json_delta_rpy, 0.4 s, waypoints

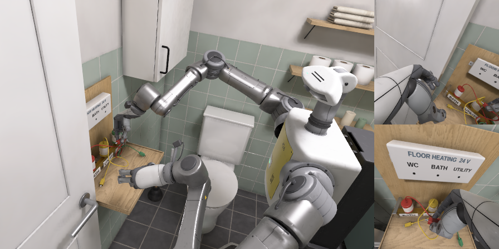R 742 -2 178, -5 40 -92, 89 -40 -22, 2, tips 16 37 134, 20 61 136, 7 48 68, -11 47 60. L 600 168 201, 63 -53 -57, -65 -76 0, 58, tips 13 -14 134, 26 -88 135, 7 -88 135, -11 -44 71. Base. Camera 340 728 790, 15 -84 -53, -96 -25 13

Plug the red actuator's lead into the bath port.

{"right": {"position": {"x": 18.5, "y": -5.2, "z": 36.1}, "rotation": {"roll": 1.3, "pitch": 3.4, "yaw": -34.9}, "grip": 0.00, "thumb": {"thumb_x": 7.0, "thumb_y": 22.0, "thumb_z": -8.0}, "index": {"index_x": 1.6, "index_y": -22.0, "index_z": -9.9}, "middle": {"middle_x": 0.0, "middle_y": -0.5, "middle_z": 0.4}, "ring": {"ring_x": 0.0, "ring_y": 0.1, "ring_z": 0.0}}, "left": {"position": {"x": -0.2, "y": 0.4, "z": -0.1}, "thumb": {"thumb_x": 0.2, "thumb_y": 0.0, "thumb_z": 0.0}, "index": {"index_x": 0.0, "index_y": -0.1, "index_z": 0.0}, "middle": {"middle_x": 0.0, "middle_y": 0.5, "middle_z": -0.1}, "ring": {"ring_x": 0.0, "ring_y": 0.1, "ring_z": -0.4}}, "base": {"forward": 0.0, "left": 0.1, "turn_left": 0.0}}
